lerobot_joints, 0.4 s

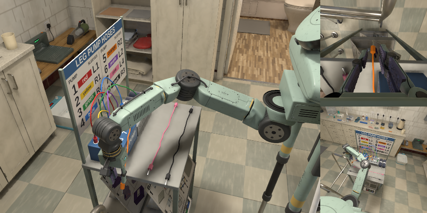R joints 12 107 -97 74 109 -91 154, 769 246 30, -3 -5 -100, 100 -7 -3, 28. Torso joints 598. Camera 479 859 858, 17 -78 -60, -98 -20 -1
{"j1.pos": 12.1, "j2.pos": 107.1, "j3.pos": -97.5, "j4.pos": 74.1, "j5.pos": 108.7, "j6.pos": -91.3, "j7.pos": 154.3, "grip.pos": 23, "t1.pos": 598.3}

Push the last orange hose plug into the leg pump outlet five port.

{"j1.pos": 12.4, "j2.pos": 106.7, "j3.pos": -97.8, "j4.pos": 75.1, "j5.pos": 108.0, "j6.pos": -90.8, "j7.pos": 155.0, "grip.pos": 20, "t1.pos": 598.3}
